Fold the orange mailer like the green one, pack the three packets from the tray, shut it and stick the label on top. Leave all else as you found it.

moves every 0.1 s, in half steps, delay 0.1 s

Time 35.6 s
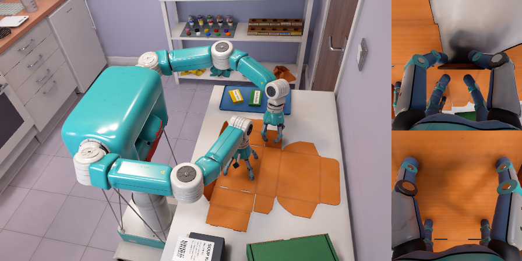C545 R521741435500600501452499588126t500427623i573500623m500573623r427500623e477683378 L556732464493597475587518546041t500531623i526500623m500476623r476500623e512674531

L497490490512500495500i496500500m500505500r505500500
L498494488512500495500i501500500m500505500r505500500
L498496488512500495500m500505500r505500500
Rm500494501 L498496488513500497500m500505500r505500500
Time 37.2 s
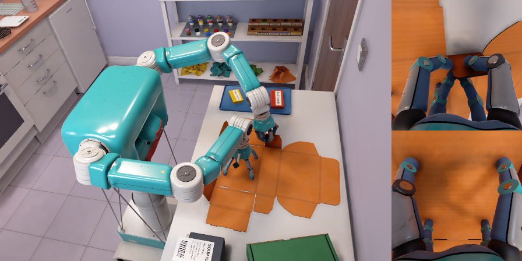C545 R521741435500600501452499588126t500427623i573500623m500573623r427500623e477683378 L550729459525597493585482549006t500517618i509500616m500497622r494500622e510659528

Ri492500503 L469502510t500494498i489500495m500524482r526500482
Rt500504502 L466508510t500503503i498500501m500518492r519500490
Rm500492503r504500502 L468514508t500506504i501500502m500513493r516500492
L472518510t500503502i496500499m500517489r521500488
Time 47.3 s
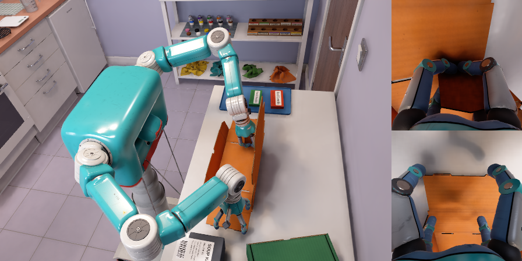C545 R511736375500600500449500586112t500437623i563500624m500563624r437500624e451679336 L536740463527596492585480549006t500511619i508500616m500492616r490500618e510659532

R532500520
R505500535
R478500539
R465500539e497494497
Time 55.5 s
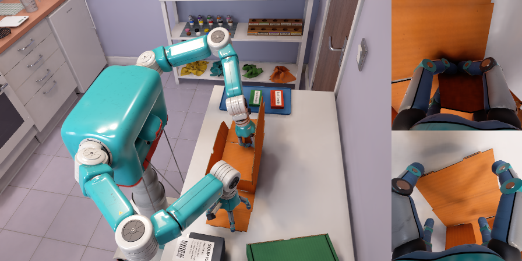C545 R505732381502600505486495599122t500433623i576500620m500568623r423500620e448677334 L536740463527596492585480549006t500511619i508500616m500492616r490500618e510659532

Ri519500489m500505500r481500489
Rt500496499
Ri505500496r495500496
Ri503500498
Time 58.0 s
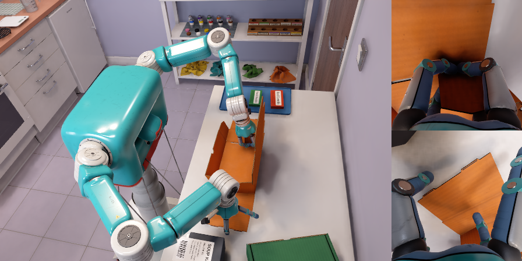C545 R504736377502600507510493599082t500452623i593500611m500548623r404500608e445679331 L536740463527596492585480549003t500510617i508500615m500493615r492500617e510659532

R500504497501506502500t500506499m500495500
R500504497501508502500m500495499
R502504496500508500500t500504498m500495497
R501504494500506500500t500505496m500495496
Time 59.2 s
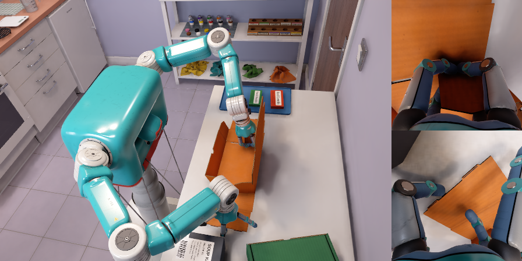C545 R504740375502600508525492597048t500468614i593500611m500528612r406500610e443681330 L536740463527596492585480549003t500510617i508500615m500493615r492500617e510659532

R504518505500502500500t500503497
R502522506t500502500m500496498r500500501
R503516510503500500500t500504501i501500499m500491496r504500504
R506506516t500500501i504500497m500499500r501500500
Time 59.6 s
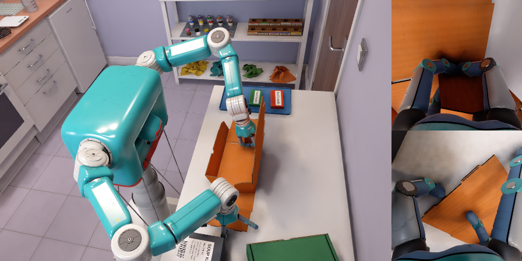C545 R504743376503600508526492596044t500470611i593500612m500528611r403500608e444683331 L536740463527596492585480549003t500510617i508500615m500493615r492500617e510659532

R505508519503500500500t500500501i502500498m500503501
R507506518506500501500t500499500r498500498
R504496515520498496500i503500497r497500497
R503484510532498492500t500503500i502500498
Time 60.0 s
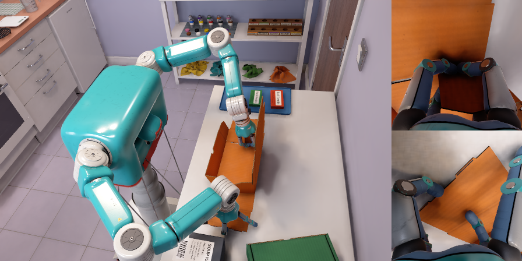C545 R505743378503599511526489596048t500467611i592500612m500528611r407500611e445683332 L536740463527596492585480549003t500510617i508500615m500493615r492500617e510659532

R504472507538500489500t500506500i502500498
R503460510538500489500t500508499
R506456516532498492500t500510497
R506458523523498494500t500512496
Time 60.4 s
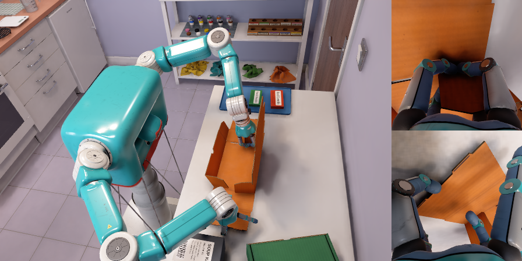C545 R505736379510593537524462589053t500462614i590500614m500529611r407500611e436684326 L536740463527596492585480549003t500510617i508500615m500493615r493500617e510659532

R510460531517498496500t500515495
R508466532513498497500t500517494
R502486509502498499500t500517495
R496510480490498503500t500513497e495488497
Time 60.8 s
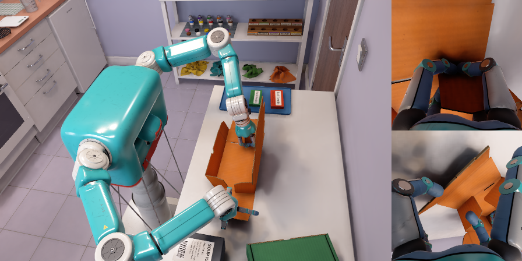C545 R506728382512590542523456587044t500471609i590500614m500529611r407500611e436683326 L536740463527596492585480549003t500510617i508500615m500493615r492500617e510659532

R492536465481500505500
R493550467478500505500t500495502
R498552486480500507500t500492503
R504544502482500507500t500492503
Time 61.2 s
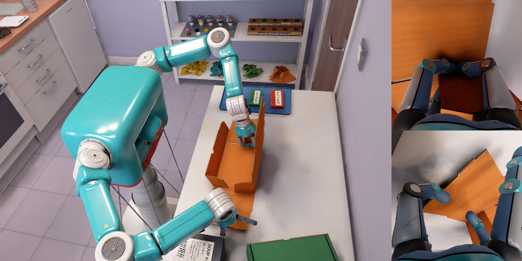C545 R504739375507596528524471593040t500475610i590500614m500529611r407500611e437683326 L536740463527596492585480549003t500510617i508500615m500493615r492500617e510660532

R507524515487500503500
R507508520493500501500
R507500520496500501500
R508498522494500502500
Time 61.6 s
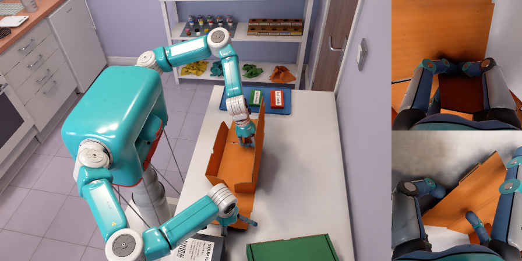C545 R505742379506598521525478594045t500471611i590500614m500529611r407500611e441684329 L536740463527596492585480549003t500510617i508500615m500493615r492500617e510660532

R509490526481500505500
R510480531468500508500
R510476531455500512500
R509476526449500514500
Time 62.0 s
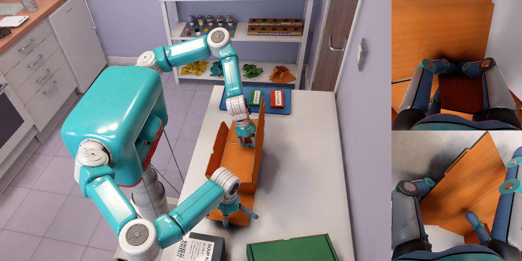C545 R506739384500600500525500597046t500470612i590500614m500529611r407500611e452681337 L536740463527596492585480549003t500510617i508500615m500493615r493500617e510660532

R507486520446500514500
R505498512445500515500t500502499e564480574
R501506504445500515500e560470581
R503508503448502515500t500501500i506500495r497500497e552464584
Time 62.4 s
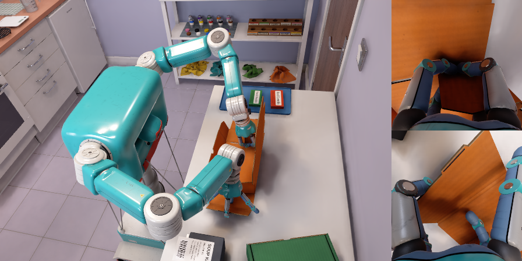C545 R506738386490591460523541588047t500469612i590500614m500529611r407500611e466675353 L536740463527596492585480549003t500510617i508500615m500493615r493500617e510660532

R506506513459500511500t500504499i505500496m500494498r498500498e544468581
R506508523474500506500t500508497i502500498m500488495r501500501e534482568
R506504526488500505500t500513494i497500502m500483491r503500502e521490547
R508500525500500503500t500514493i494500504m500485491r504500503e514492530
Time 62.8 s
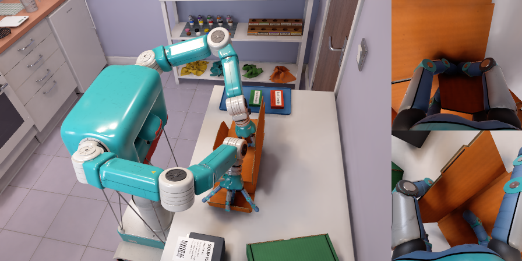C545 R507738389485580442521560577031t500474610i592500612m500518606r408500613e473670367 L536740463527596492585480549003t500510617i508500615m500493615r493500617e510659532

R507496520t500515493i495500504m500486493r505500504e504486517
R504492515504500499500t500512495i494500504m500491498r506500504e501480510
R503492510507500499500t500509497i494500504m500494501
R504492507507500499500t500507498i494500504m500495501
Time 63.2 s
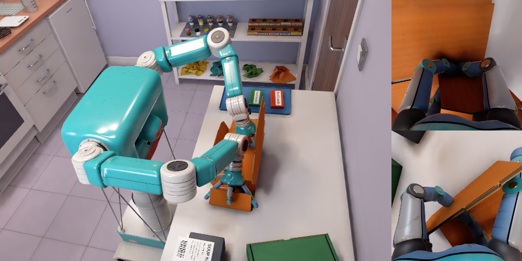C545 R508737392486582444521558579005t500486605i586500616m500505601r415500617e474667369 L536740463527596492585480549003t500510617i508500615m500493615r493500617e510660532

R504492507507500499500t500506499i494500503m500496501r504500502
R503492510509500498500t500505499i494500503m500498501r505500503
R505492512510500499500t500503500m500501503r505500503
R505494512510500499500t500506498i494500503m500499502r504500502
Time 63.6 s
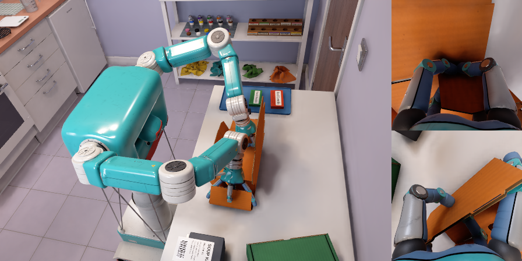C545 R509735393487584448522554581002t500487608i580500620m500502603r419500620e473666368 L536740463527596492585480549003t500510617i508500615m500493615r493500617e510660532

R503496510510500499500t500508497m500498501
R503496510509498498500t500510494m500495497
R503498510509498498500t500512492m500493495r502500501
R503500510509500498500t500512490
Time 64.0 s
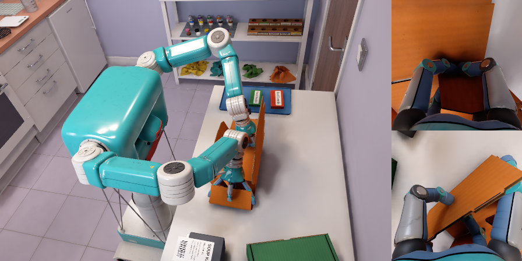C545 R509734394488587452523549584000t500486611i576500621m500499603r423500621e472665366 L536740463527596492585480549003t500510617i508500615m500493615r493500617e510660532

R502500509507500499500t500515490m500495497
Rt500514491m500496498r501500500
Rt500513492m500497499
Rt500512492m500499499r501500500
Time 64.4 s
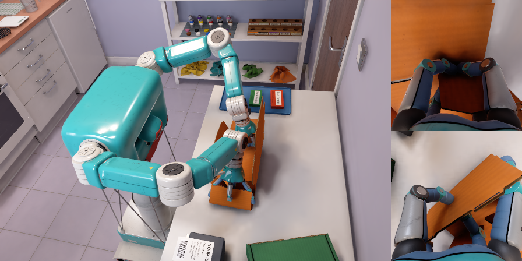C545 R509734394488588454523548585000t500486612i576500622m500499604r425500622e472665366 L536740463527596492585480549003t500510617i508500615m500493615r493500617e510660532

hold
R503502510507500499500t500515488m500494495
R503502510509500498500m500494494
R503500510509498498500t500516487
hold
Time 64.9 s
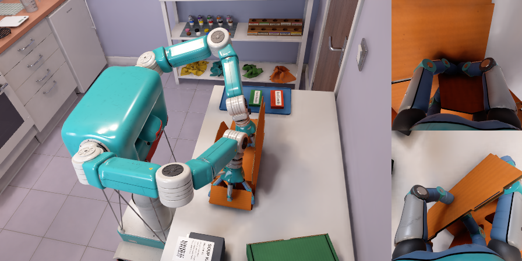C545 R509734394489589455523546586000t500486612i575500622m500498604r425500622e472665365 L536740463527596492585480549003t500510617i508500615m500493615r493500617e510660533

hold
hold
R504480515519500497500
R505458519535500492500
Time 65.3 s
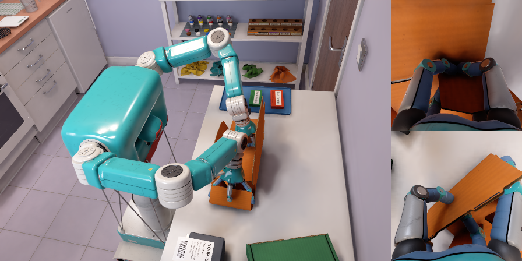C545 R509733395489591459524542588000t500485612i575500622m500498603r425500622e471665363 L536740463527596492585480549003t500510617i508500615m500493615r493500617e510660533

R506448523541498489500
R509452529541498489500m500495495
R510454536542498491500
R510462536540498492500m500495496
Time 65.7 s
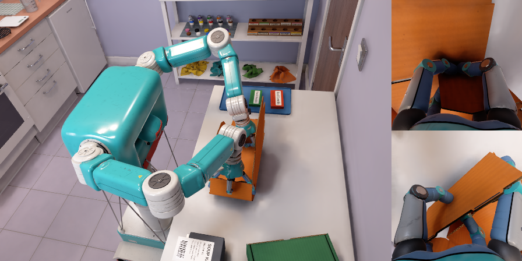C545 R510721399496599484526516595000t500485612i575500622m500498603r426500623e465661354 L536740463527596492585480549003t500510617i508500615m500493615r493500617e510660533

R506478526529498494500
R503496513
hold
hold
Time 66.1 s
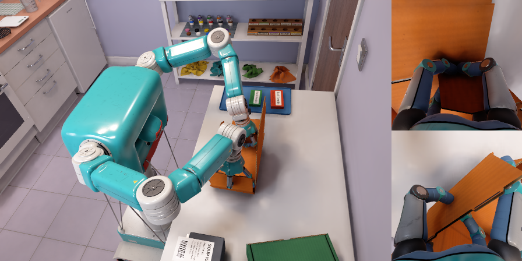C545 R511719401498600495527505596000t500485612i576500622m500498603r429500624e463661352 L536740463527596492585480549003t500510617i508500615m500493615r493500617e510660533

Rt500514490
Rt500508497i499500500m500502505
Rt500489511i499500501m500526521r497500499
Rt500462516i498500501m500552524r498500499
Rt500451511i498500501m500564516
Rt500456502m500549504
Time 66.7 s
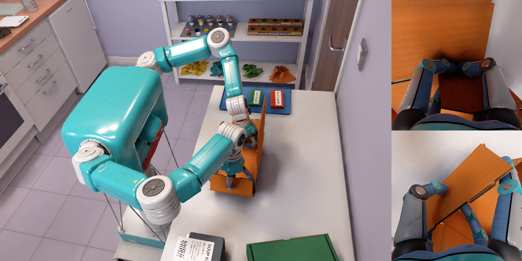C545 R511719403499600496526504596072t500454628i574500623m500539628r429500624e463662352 L536740463527596492585480549003t500510617i508500615m500493615r493500617e510660533

R503500500502498499500t500474496m500533495
R503498500t500487496m500517495
Rt500495498r497500499 L496528501501500502500
Rr496500499
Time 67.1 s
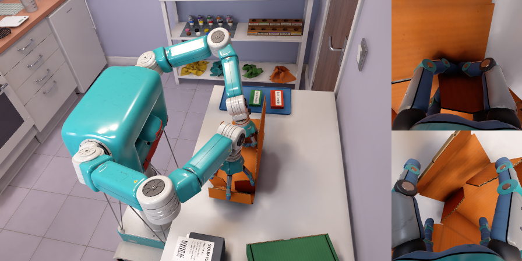C545 R511719403499600496526504597126t500428623i573500623m500571624r430500624e463662352 L536740463527596492585480549003t500510617i508500615m500493615r493500617e510660533

hold
Rm500501500r496500499
R504490502502494499500t500503501i496500502m500496502r501500501
R509466505503484495500t500513504i480500505m500480505r518500504e496480501
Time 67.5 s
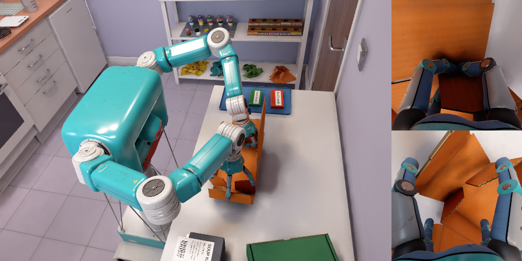C545 R511718403499600497525503597126t500428623i573500623m500572623r429500624e463661351 L536740463527596492585480549003t500510617i508500615m500493615r493500617e510660533

R512450508504476492500t500523505i465500506m500465505r533500504
R510456512502472490500t500527504i460500503m500460502r537500501
R504484505499474493500t500521501i469500499m500469498r530500498 L497528503
R503500503498476494500t500514498i480500496m500480496r519500496
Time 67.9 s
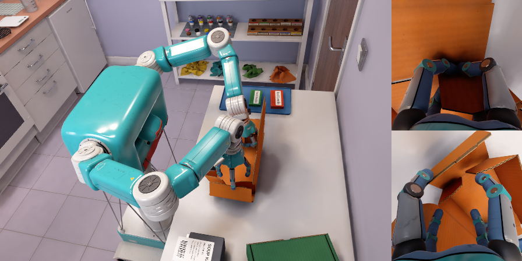C545 R513711404505600499507501600066t500454628i535500628m500534628r466500628e462658351 L536740463527596492585480549003t500510617i508500615m500493615r493500617e510660532

R501506504496476495500t500508497i489500495m500489495r510500495
R501506507496476495500t500496498i507500498m500507499r492500499
R501506504496478495500t500496497i515500498m500516499r484500499
R501508504496478495500t500486497i529500499m500529499r471500499
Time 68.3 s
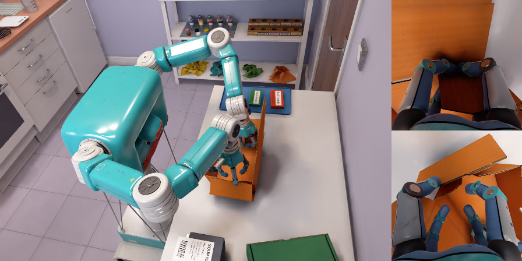C545 R513712405510599497490504599061t500456625i532500625m500531624r468500625e462658351 L536740463527596492585480549003t500510617i508500615m500493615r493500617e510660532

R501508504496478495500t500509497i504500498m500504498r497500498
R501508504496478495500t500504499i505500499m500505499r495500499
R501506504496478495500t500499499i507500499m500507499r493500499
R501506504496476495500t500491499i513500500m500512500r488500500
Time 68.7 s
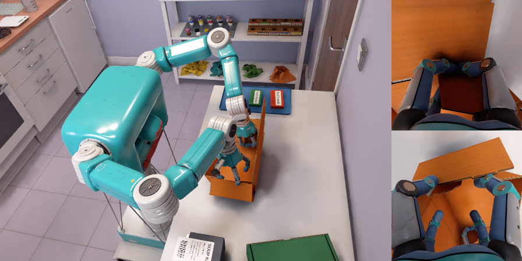C545 R512714406514599496474508596075t500454623i542500623m500543623r457500624e462659351 L536740463527596492585480549003t500510617i508500615m500493615r493500617e510660532

R501506504496476495500t500497499i510500500m500506500r494500500
R501508504495476497500t500499500i509500499m500502500r498500500
R501508504495478497500t500505501i498500500m500497500r502500500
R501510504496482495500t500510500i486500499m500488499r511500499e499498498
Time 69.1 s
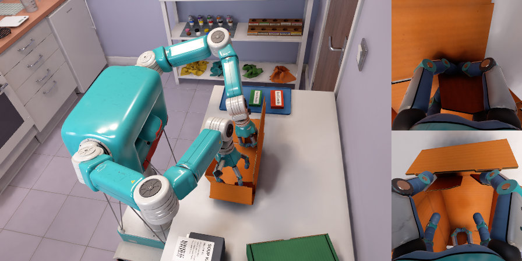C545 R512715407518598495458512590087t500449623i551500623m500550623r450500624e462660351 L536740463527596492585480549003t500510617i508500615m500493615r493500617e510660532

R503510503496484495500t500511500i483500499m500487499r512500499
R504512502497490497500t500510499i484500498m500486499r513500499
R506516501497494497500t500500501i501500500m500499500r501500500
R507516499t500499501m500503501
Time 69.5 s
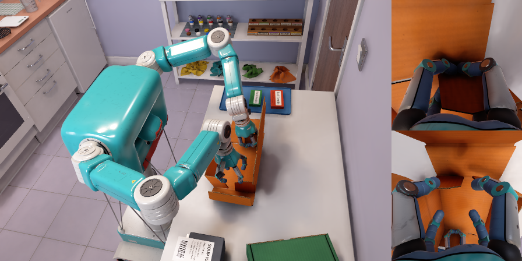C545 R513718408521598495451515586063t500461623i535500622m500537622r461500623e462660351 L536740463527596492585480549003t500510617i508500615m500493615r493500617e510659532

R509516498499500498500t500500501i504500501m500502501r499500501
R509518498r501500500
R507518499500500497500m500499500
R507516499t500506499i491500499m500491499r509500499
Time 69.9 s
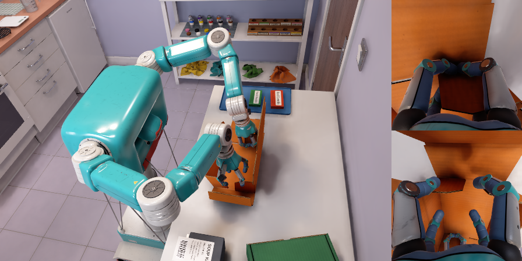C545 R514722408523597494451517586066t500460624i539500623m500539623r460500623e463663351 L536740463527596492585480549003t500510617i508500615m500493615r493500617e510659532

R507516499500500497500t500502500i498500500m500498500r502500500
R508518501t500505500i495500500m500495500r505500500
R507518499499500498500t500506499i493500499m500493499r507500499
R509516498t500502500i499500500m500498500r501500500
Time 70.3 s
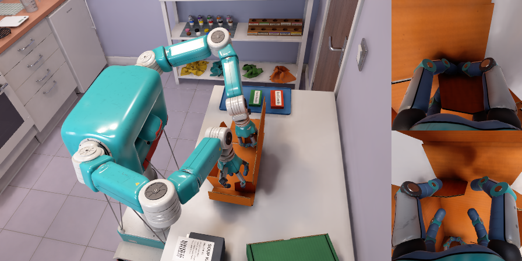C545 R515726408524597494451518586055t500466623i534500623m500534623r466500623e464665351 L536740463527596492585480549003t500510617i508500615m500493615r493500617e510659532

R509516498500500497500t500505500i496500500m500495500r504500500
R507518499499500496500t500504501i496500501m500496501r504500501
R507518499t500505500
R507518499t500506500i496500500m500495500r505500500
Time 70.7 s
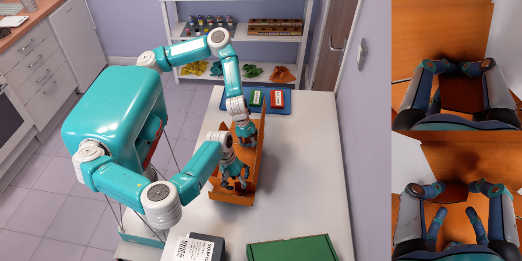C545 R517730407527596493452519585045t500471624i529500623m500529624r470500623e464667351 L536740463527596492585480549003t500510617i508500615m500493615r493500617e510659532

R507518499t500506500i495500500m500494500r505500500
R507520499t500506500i495500500r506500500
R509520498t500506500i495500500m500494500r505500500
R509520498i495500500m500495500r505500500
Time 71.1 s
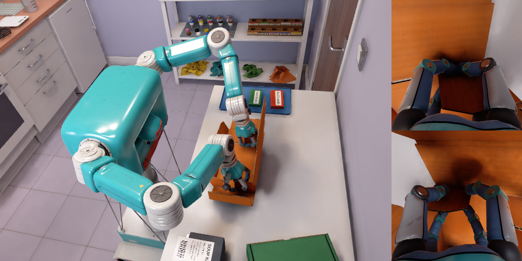C545 R518734407527596493452519585034t500477623i525500623m500524624r475500623e465669352 L536740463527596492585480549003t500510617i508500615m500493615r493500617e510659532

R509520498t500506500i495500500m500494500r506500500
R507520499i495500500r505500500
R504516499t500505500i495500500m500494500r506500500
R504510499i494500500r505500500
